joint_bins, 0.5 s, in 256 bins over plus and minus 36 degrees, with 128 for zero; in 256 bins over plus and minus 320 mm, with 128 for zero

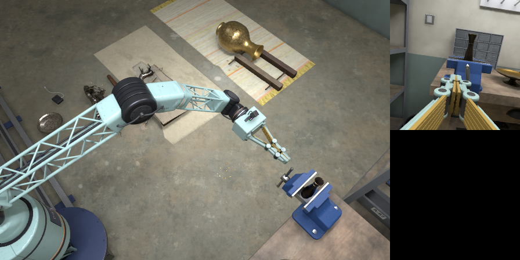R joints 13 67 63 86 -78 -50, 999 -568 972, -3 -100 -8, -100 3 1, 0. Torso joints 35. Base. Camera 406 -697 2051, 33 38 -87, 74 -67 -1

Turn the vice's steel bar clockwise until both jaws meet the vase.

129 133 126 121 123 134 0 128 128 128 128
